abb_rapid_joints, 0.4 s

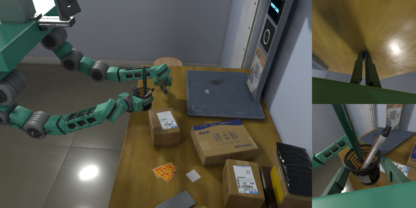R joints 3 -30 82 64 89 -92 151, 534 -60 239, 46 83 -31, 88 -48 0, 75. L joints -2 29 24 47 107 123 44, 608 334 2, 1 50 -86, -100 1 0, 9. Torso joints 132. Base. Camera 659 -985 963, -6 77 -64, 100 7 0
T_ROB_R: MoveAbsJ [3.4,-29.9,81.6,64.3,89.2,-91.7,150.7], vmax, fine, tool0;
T_ROB_R: g_MoveTo 75.3;
T_ROB_L: MoveAbsJ [-2.2,28.5,24.2,47.1,106.9,122.9,43.9], vmax, fine, tool0;
T_ROB_L: g_MoveTo 9.1;
Set_torso [132.3];
Set_base [0.0,0.0,0.0];

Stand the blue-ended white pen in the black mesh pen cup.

T_ROB_R: g_MoveTo 69.5;
T_ROB_L: MoveAbsJ [-2.4,28.1,25.3,47.4,105.9,124.4,42.6], vmax, fine, tool0;
T_ROB_L: g_MoveTo 0.0;
Set_base [-0.1,0.1,0.0];
